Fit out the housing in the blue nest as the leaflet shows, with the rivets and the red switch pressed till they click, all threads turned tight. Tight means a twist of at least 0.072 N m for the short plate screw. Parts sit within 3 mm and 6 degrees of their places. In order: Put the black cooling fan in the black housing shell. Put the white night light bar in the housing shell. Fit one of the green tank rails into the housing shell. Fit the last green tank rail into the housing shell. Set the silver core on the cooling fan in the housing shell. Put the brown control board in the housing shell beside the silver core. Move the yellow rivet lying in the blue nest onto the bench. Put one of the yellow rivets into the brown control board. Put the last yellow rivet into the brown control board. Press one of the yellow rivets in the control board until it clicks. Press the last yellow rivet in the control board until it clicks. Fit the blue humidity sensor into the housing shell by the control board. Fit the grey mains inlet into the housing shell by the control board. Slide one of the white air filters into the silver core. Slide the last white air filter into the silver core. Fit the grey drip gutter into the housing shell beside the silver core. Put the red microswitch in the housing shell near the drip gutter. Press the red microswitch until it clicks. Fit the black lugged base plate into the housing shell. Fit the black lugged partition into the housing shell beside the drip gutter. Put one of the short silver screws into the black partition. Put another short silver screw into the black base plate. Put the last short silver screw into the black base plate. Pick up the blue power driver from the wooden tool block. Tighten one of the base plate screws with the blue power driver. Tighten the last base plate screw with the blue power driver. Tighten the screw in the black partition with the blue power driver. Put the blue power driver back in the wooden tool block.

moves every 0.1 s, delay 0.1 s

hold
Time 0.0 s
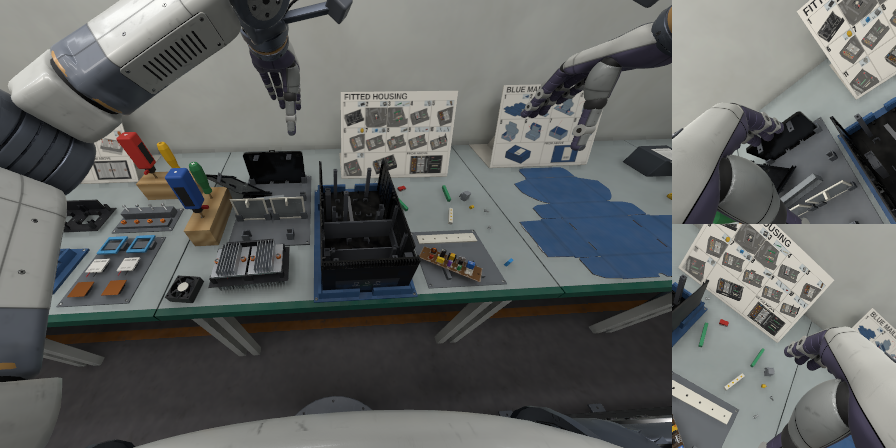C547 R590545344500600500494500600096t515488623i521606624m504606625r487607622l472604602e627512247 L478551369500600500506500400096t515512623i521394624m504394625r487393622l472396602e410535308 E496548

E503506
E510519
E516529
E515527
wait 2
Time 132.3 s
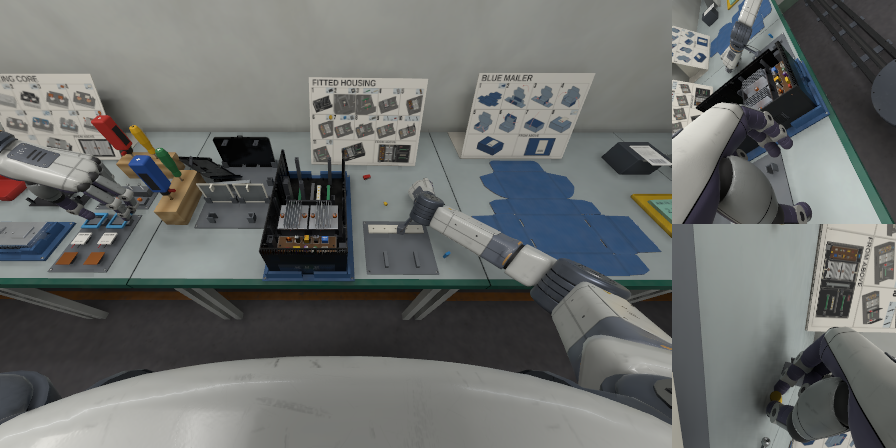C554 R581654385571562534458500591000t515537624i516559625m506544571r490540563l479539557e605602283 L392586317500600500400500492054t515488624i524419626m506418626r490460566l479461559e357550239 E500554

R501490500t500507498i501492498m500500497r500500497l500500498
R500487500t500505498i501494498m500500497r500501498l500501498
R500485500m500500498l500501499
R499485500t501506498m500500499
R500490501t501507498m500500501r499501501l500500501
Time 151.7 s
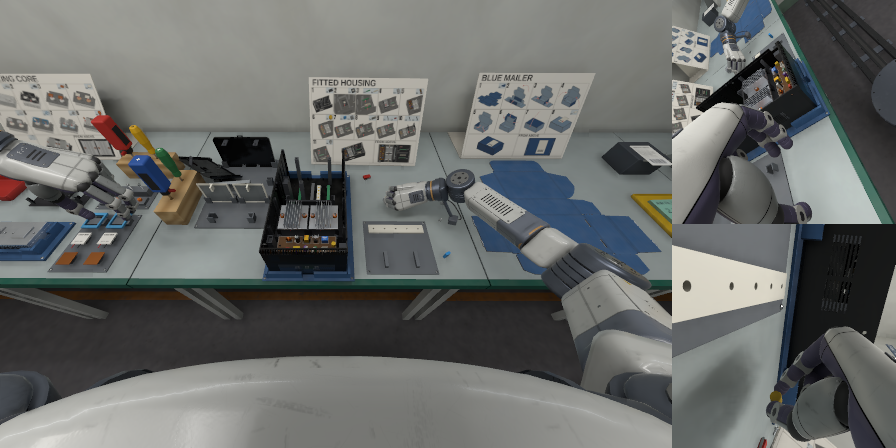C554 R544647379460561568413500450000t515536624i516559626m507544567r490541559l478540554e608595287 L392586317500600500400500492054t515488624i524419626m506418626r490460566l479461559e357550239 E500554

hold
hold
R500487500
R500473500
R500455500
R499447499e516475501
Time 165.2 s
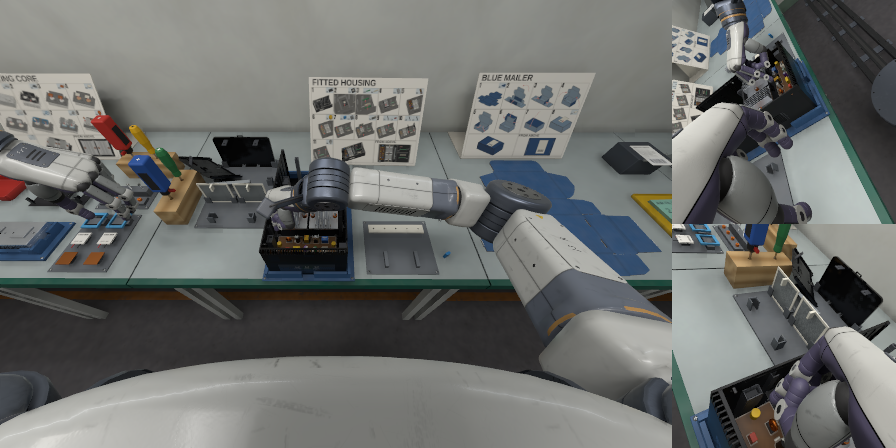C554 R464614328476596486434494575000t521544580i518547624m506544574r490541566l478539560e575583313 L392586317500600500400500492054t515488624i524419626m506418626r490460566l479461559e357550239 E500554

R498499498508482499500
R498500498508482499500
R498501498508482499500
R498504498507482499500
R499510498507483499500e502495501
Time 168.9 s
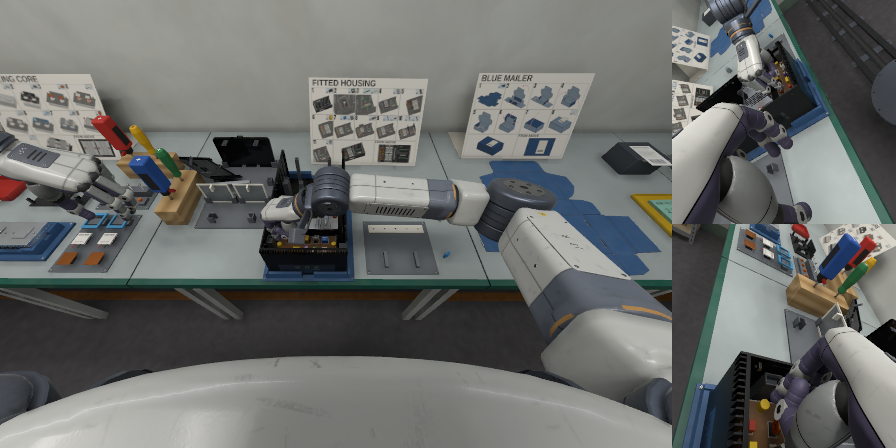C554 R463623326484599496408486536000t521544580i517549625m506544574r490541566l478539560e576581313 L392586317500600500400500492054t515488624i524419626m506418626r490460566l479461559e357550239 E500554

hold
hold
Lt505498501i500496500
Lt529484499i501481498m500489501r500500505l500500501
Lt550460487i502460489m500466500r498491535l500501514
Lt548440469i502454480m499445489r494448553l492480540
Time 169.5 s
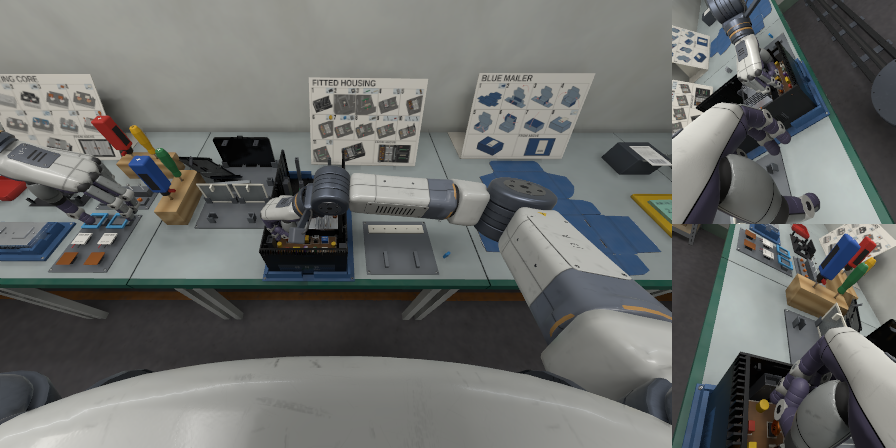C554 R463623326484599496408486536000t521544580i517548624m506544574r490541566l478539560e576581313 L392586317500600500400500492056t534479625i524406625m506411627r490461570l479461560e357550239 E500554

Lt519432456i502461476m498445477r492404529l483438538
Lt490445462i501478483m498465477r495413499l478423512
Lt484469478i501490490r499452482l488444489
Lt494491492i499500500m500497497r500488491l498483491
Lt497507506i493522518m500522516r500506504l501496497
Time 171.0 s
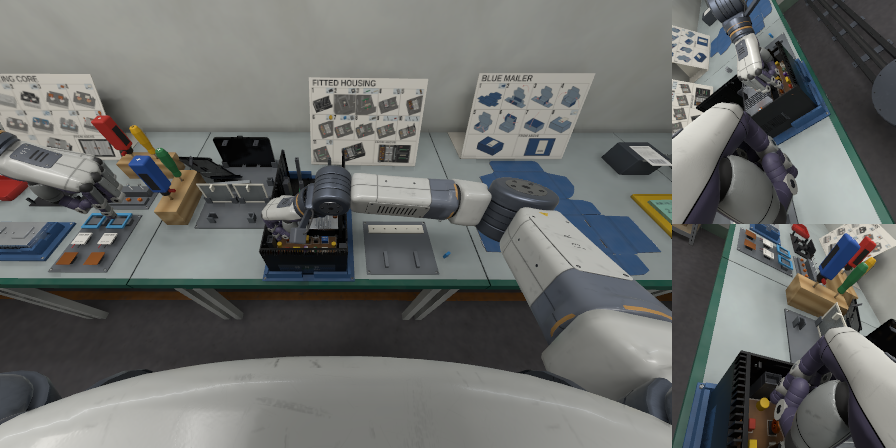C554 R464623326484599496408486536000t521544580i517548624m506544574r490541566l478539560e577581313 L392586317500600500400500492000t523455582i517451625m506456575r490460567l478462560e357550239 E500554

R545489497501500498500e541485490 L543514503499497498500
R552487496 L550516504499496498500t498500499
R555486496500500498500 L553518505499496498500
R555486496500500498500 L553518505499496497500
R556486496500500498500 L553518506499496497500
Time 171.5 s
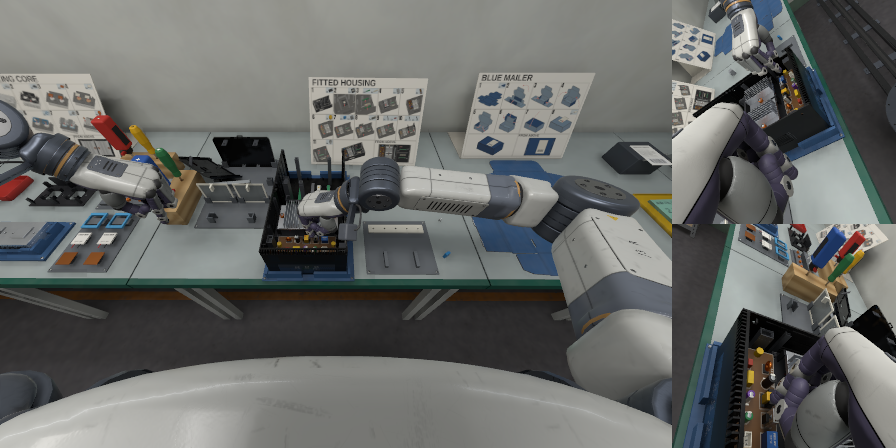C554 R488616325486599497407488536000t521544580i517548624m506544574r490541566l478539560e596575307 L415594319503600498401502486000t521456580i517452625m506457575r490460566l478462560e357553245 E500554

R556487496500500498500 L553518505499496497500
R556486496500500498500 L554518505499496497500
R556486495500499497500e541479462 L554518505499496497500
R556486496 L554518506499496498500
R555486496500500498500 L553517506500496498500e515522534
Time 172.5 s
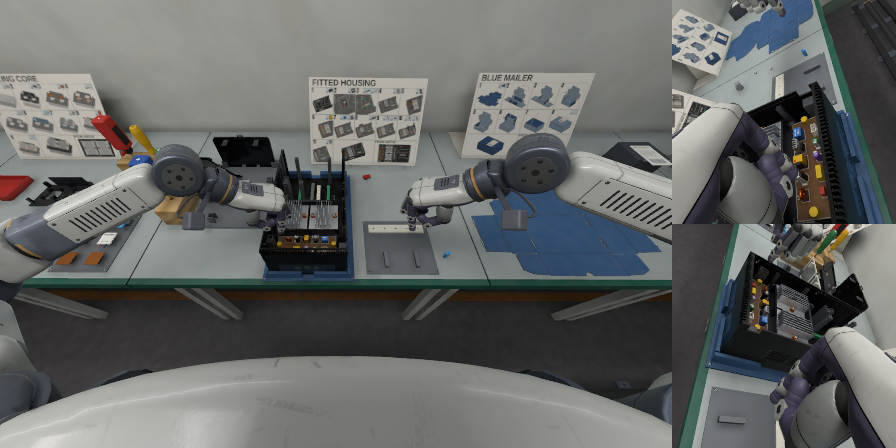C554 R544602320492600499407493536000t521544580i517548624m506544574r490541566l478539560e634558266 L469612324512599495404510472000t521456580i517452625m506457575r490460566l478462560e370576276 E500554

R556487496 L552517505500496497500
R556486496500500498500 L550517505499496497500
R556486496500500497500 L542516504500497498500
R555486496 L530514503500498499500
R556486496500500498500 L517510502500498499500
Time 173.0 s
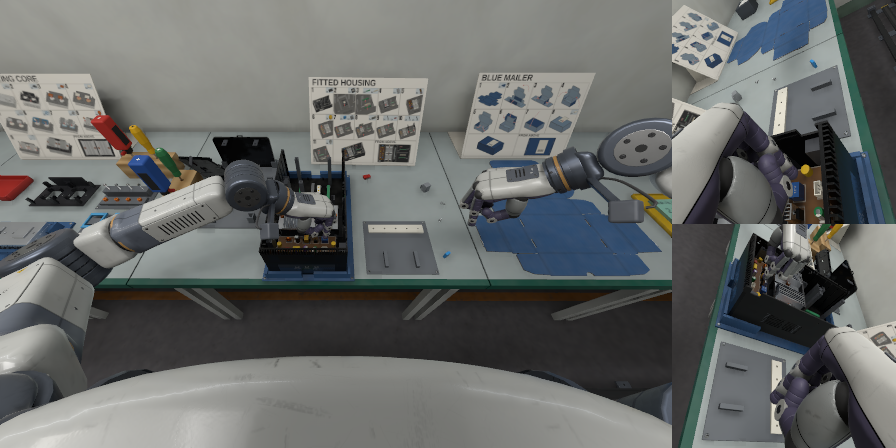C554 R572595318496600500407496536000t521544580i517548624m506544574r490541566l478539560e639553244 L493620326515599495407513467000t521456580i517452625m506457575r490460566l478462560e386588290 E500554

R555487496500500498500
R554486496500500497500 L501501500
R552487496
R545489497500500498500
R535492498
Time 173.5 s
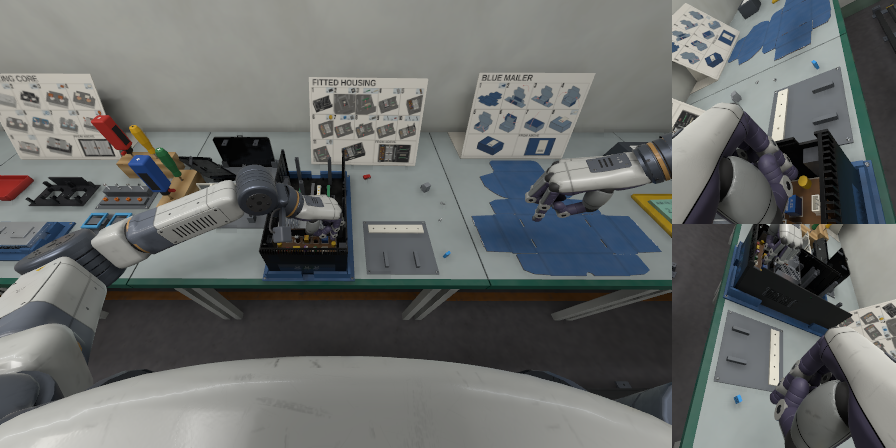C554 R599588316498600500407498536000t521544580i517548624m506544574r490541566l478539560e640550232 L496622326516599495407514465000t521456580i517452625m506457575r490460566l478462560e390590292 E500554

R522495499
hold
R502499500
R500500500500500499500
hold
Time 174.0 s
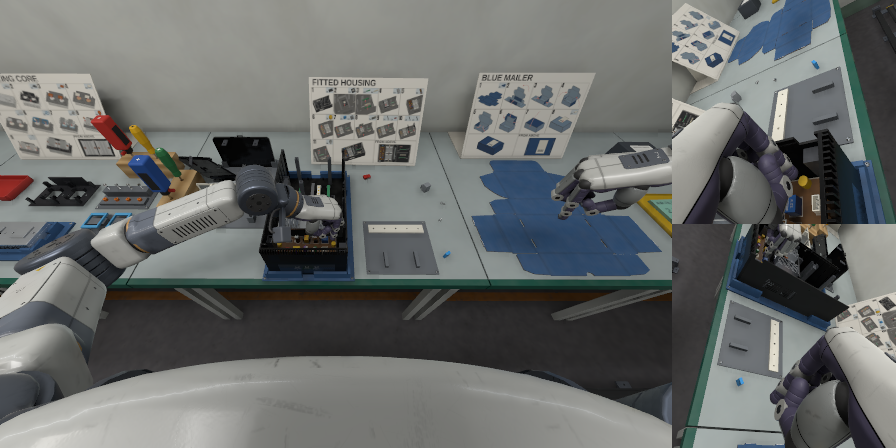C554 R607586315499600500407499536000t521544580i517548624m506544574r490541566l478539560e640549230 L496622326516599495407514465000t521456580i517452625m506457575r490460566l478462560e390590292 E500554

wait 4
L499500500
hold
hold
hold
L501505500
L501510500
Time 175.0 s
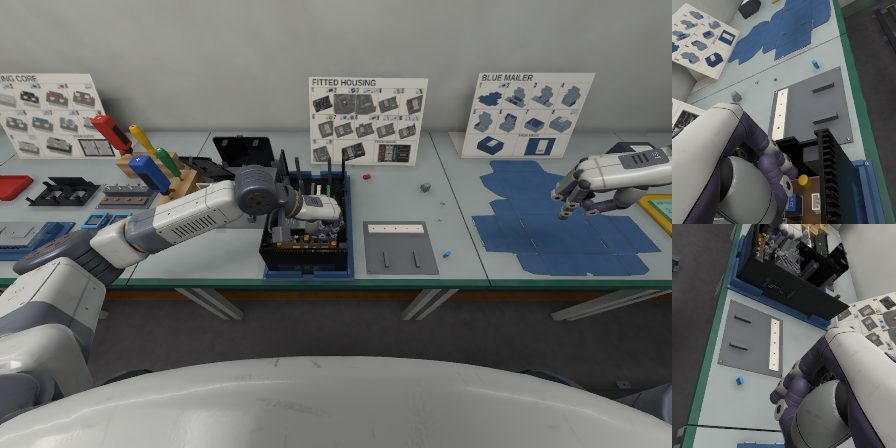C554 R607586315500600500407500536000t521544580i517548624m506544574r490541566l478539560e640549230 L496622326516599495407514465000t521456580i517452625m506457575r490460566l478462560e390590292 E500554

L501513500
L500512500501500500500
L500510500
L500506500
L500504501
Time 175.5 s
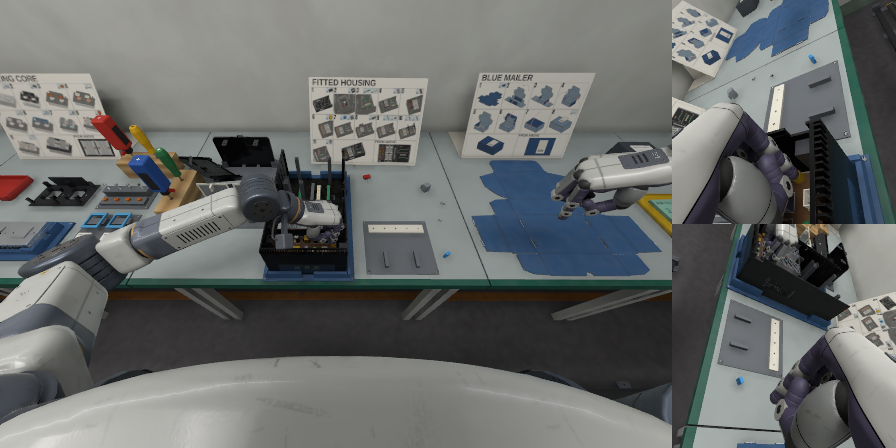C554 R607586315500600500407500536000t521544580i517548624m506544574r490541566l478539560e640549230 L496627326516599496407514466000t521456580i517452625m506457575r490460566l478462560e390593290 E500554

L500505500
L500507500
L499508500
L499510500
L499511500
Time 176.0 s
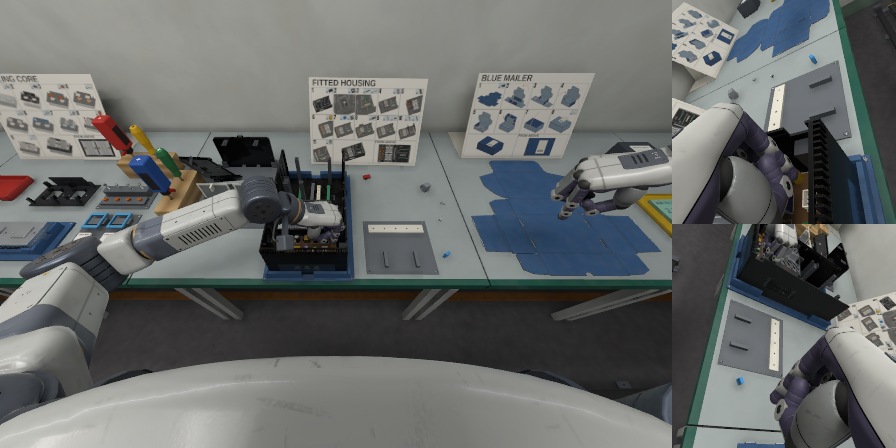C554 R607586315500600501407500536000t521544580i517548624m506544574r490541566l478539560e640549230 L497628327517598497407515466000t521456580i517453624m506457575r490460566l478462560e390593290 E500554

hold
Li499497501
L498507499
L498504499i499496501
L498500500
L499497500
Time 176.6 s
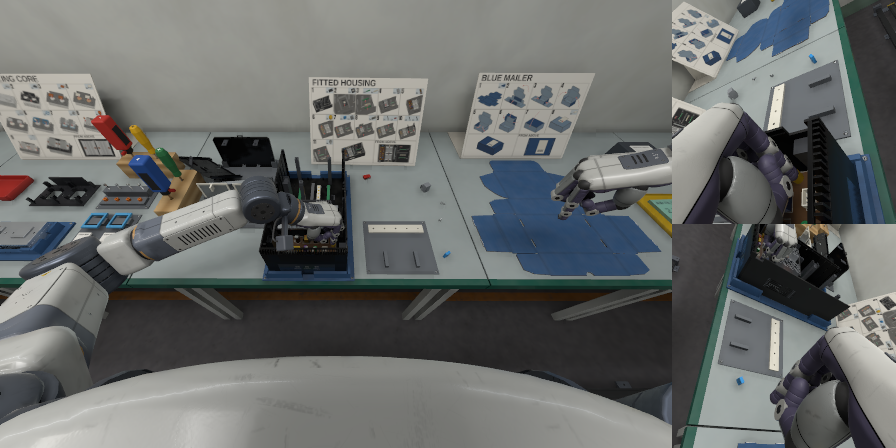C554 R607586315500600500407500536000t521544580i517548624m506544574r490541566l478539560e640549230 L496628326517599496407515466000t521456580i517453624m506457575r490460566l478462560e390593290 E500554

L500492500i499496501
L500488499i499497501
L500486499i500498501
L499488500499500500500i500499500
L499493500i500501500
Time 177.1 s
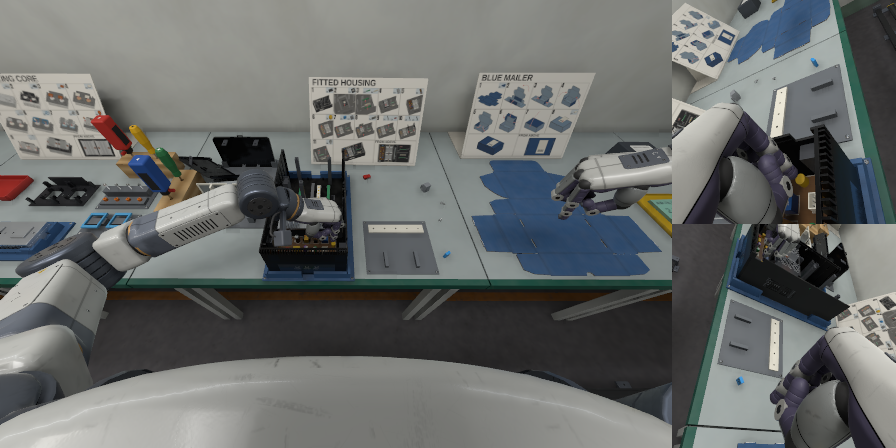C554 R607586315500600500407500536000t521544580i517548624m506544574r490541566l478539560e640549230 L496624326516599496407514466000t521456580i517451625m506457575r490460566l478462560e390592291 E500554

hold
L500499500
hold
hold
hold
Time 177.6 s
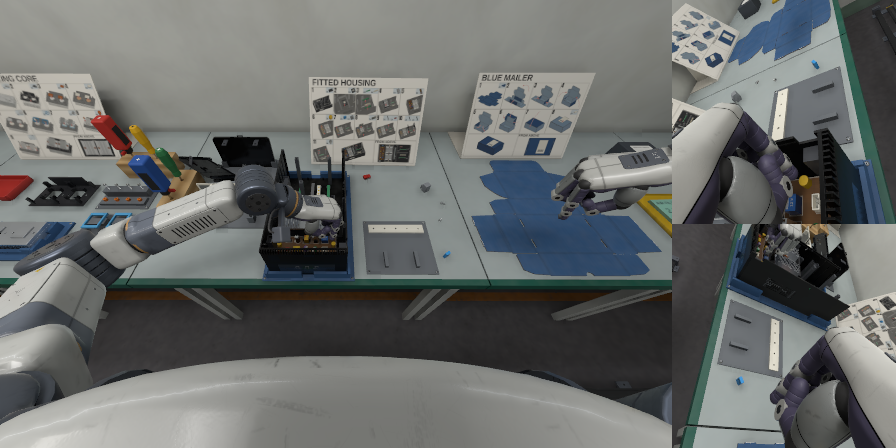C554 R607586315500600500407500536000t521544580i517548624m506544574r490541566l478539560e640549230 L496622326516599495407514465000t521456580i517452625m506457575r490460566l478462560e390591291 E500554

Ri500501500
Rt500500508i499509503
Rt498491529i498528504
Rt496467542i498543502l501500500
Rt495449533i499546497
Rt496456514i500531495
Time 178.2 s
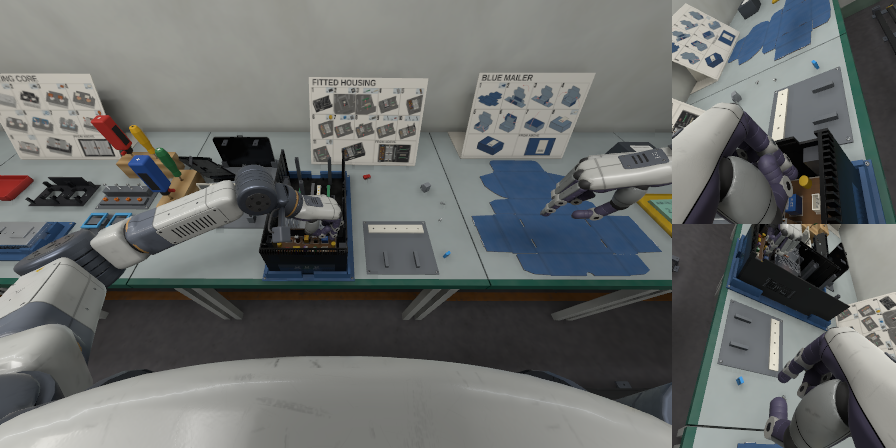C554 R607586315500600500407500536023t518526619i515583628m506544574r490541566l478539560e640549230 L496622326516599495407514465000t521456580i517452625m506457575r490460566l478462560e390591291 E500554

Rt498474499
Rt499490498
hold
hold
Rt500499500
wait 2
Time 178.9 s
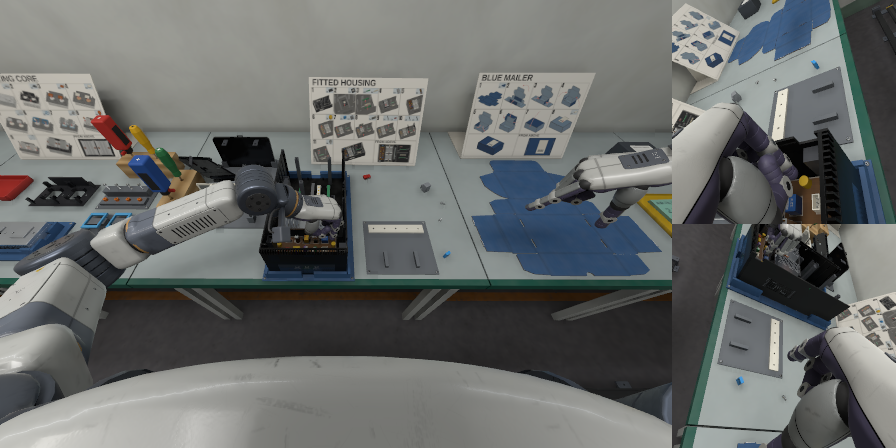C554 R607586315500600500407500536071t515488623i515604624m506544574r490541566l478539560e640549230 L496622326516599495407514465000t521456580i517452625m506457575r490460566l478462560e390591291 E500554

R496508503499496500500t500509501i500491501 L489497499
R491518506498492500500t500513501i500488501 L477492498501500501500
R485529510496487500500t500514501i500489500 L463487497501500502500
R482534512496484500500 L455485496500500502500e467474477
R481538513495482501500i500492499 L449483495500500502500e464472470
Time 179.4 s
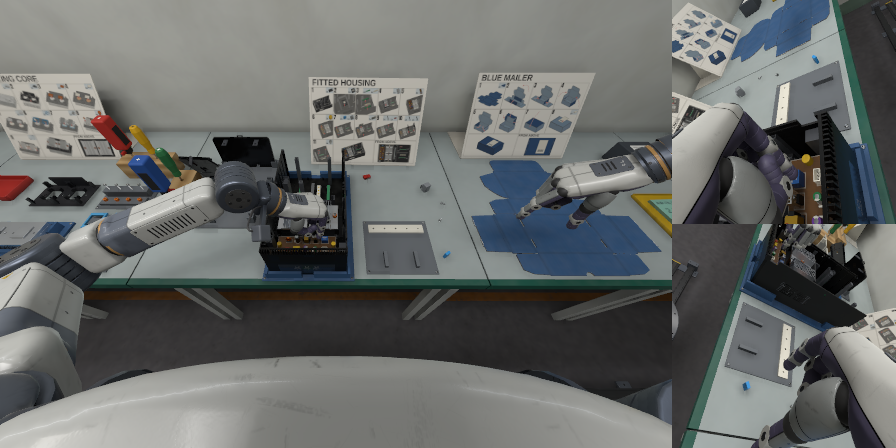C554 R603594318500600497403501524050t515502627i515590626m506544574r490541566l478539560e640551236 L486619325515599496407513466000t521456580i517452625m506457574r490460566l478462560e384587288 E500554

R481540513495481501500t500503498i500489500 L447482495501500502500e467471467
R480541513495481500500t500509500i500488500e494513541 L447482495500500503500
R480540513496481499500t500512500i500488500 L448482495500500503500
R480540514496481499500t500511500i500490500 L447482495500500503500
R479541513495481499500t500510500i500495500 L446482495
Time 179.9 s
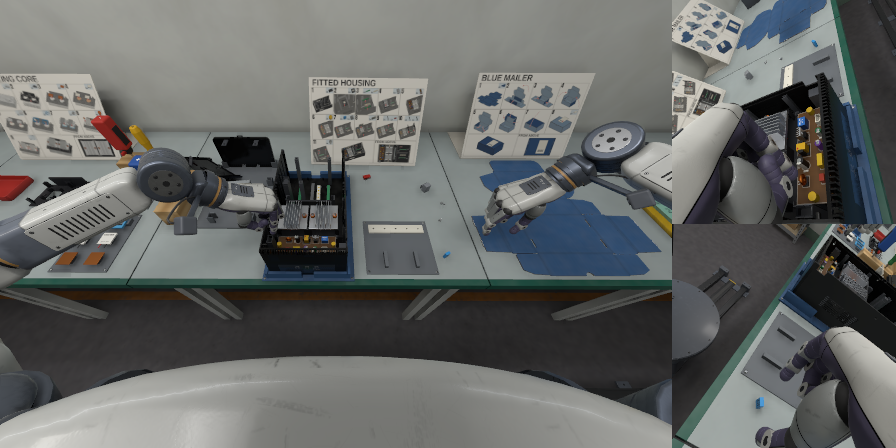C554 R593614324502599489400501491031t515513625i515574625m506544574r490541566l478539560e637557256 L459610323511599498407509466000t521456580i517452625m506457574r490460566l478462560e367573271 E500554

R479541513495481499500t500509500i500497500 L446482495500500502500
R480539513496481499500t500501499i500495499r500500499l501500499 L447482495500500503500
R481538513496482499500t501509498i501486497m500500498r500500497l501501498 L448482495501500503500
R482536512496483498500t500503499i500497499m500500499r500499500l500501500e475516537 L448482495500500503500
R485529509497486498500t501514498i501491498m500500498r500500499l500500499 L447482495500500503500
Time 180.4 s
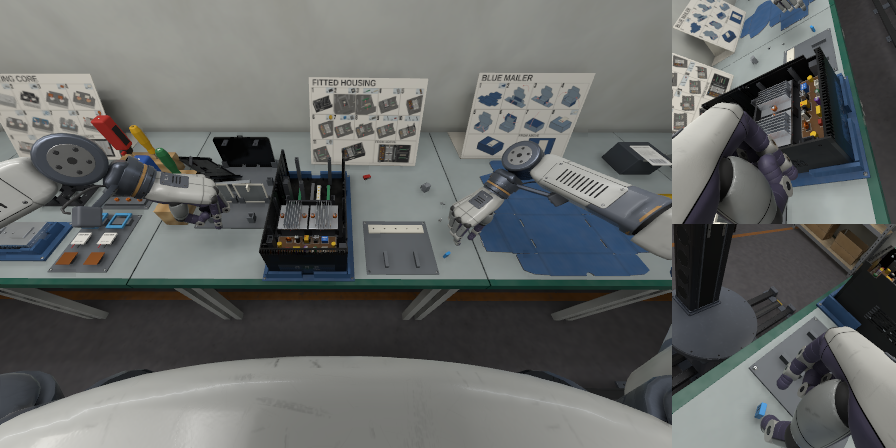C554 R583634330507598482408500460014t515524623i516562624m506544573r490541565l479539559e628568277 L433600320507600499406506465000t521456580i517452625m506457574r490460566l478462560e359559251 E500554

R489520507498490499500t500499501i499507502m500500501r500500501l500500501 L447482495
R494511503r500500501 L447482495500500502500
R498504501500498500500m500500502 L448482495500500503500
L449482495501500503500
L453484495501500503500
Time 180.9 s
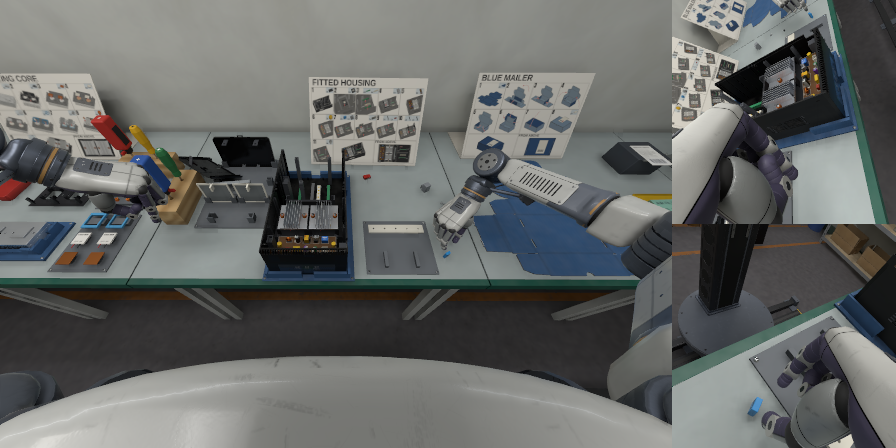C554 R580641332511597481414500449016t515525624i515568626m506544574r490540566l479539560e621572286 L406591318503600500406502466000t521456580i517452625m506457574r490460566l478462560e357548237 E500554

Ri500501500 L462487497
L473491498
L485495499
hold
hold
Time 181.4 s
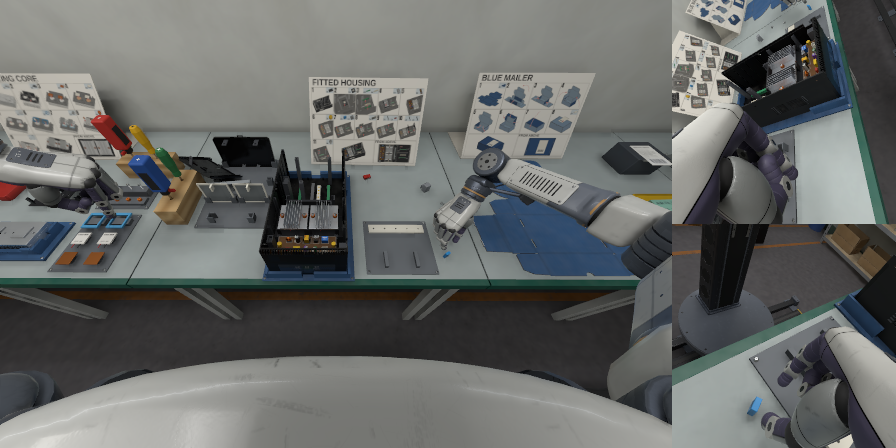C554 R580641332511598481414500449017t515525624i515569626m506544574r490540566l479539560e621572286 L392586317501600500406501466000t521456580i517452625m506457574r490460566l478462560e358544232 E500554

hold
R503508496500502499500
R505516493500503499500
R505520492500503500500
R503517496500502500500
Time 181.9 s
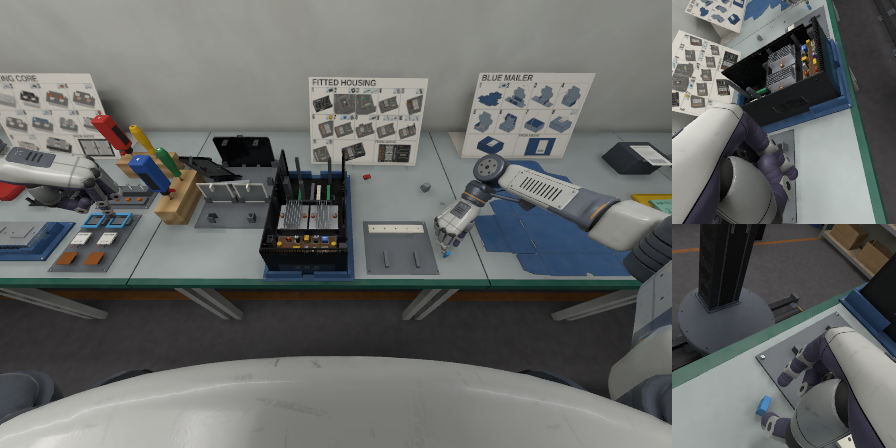C554 R581645331511597480413500451017t515525624i515569626m506544574r490540566l479539560e621573285 L392586317501600500406501465000t521456580i517452625m506457574r490460566l478462560e358544232 E500554

R502515498
R500513499
R500508499
R500503500
hold
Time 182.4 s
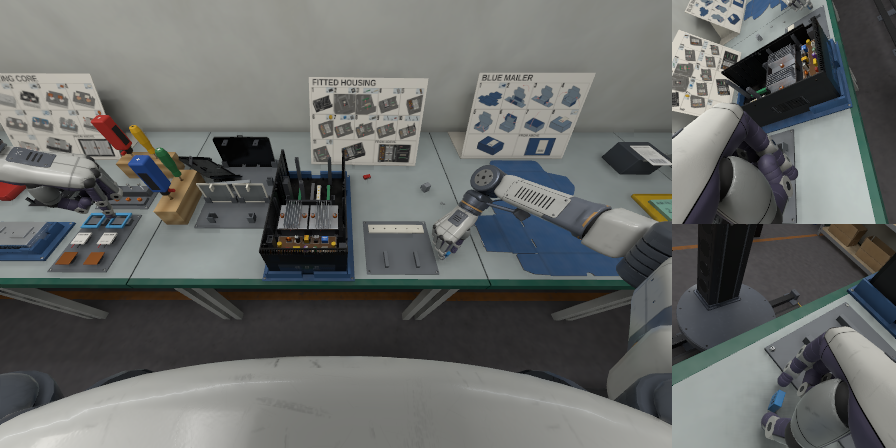C554 R581651330511597480412500452017t515525624i515569626m506544574r490540566l479539560e621576284 L392586317500600500406501465000t521456580i517452625m506457574r490460566l478462560e358544232 E500554

Rt500505500i500494500
hold
Ri500494500
Rt499504500i500494500
Ri500494500
Rt500504500i501493500
